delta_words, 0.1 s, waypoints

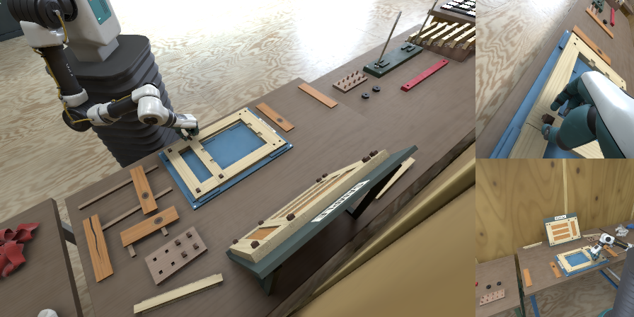R -238 681 658, 0 100 -1, 80 1 60, 12, tips 15 28 124, 15 66 125, 7 43 74, -10 40 66, -21 39 60. Base. Camera 1560, -5 79 61, 100 6 0

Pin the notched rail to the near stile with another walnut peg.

R away 2 close 12t501518495i503484495m500500498r500501498l500500498 B500500500
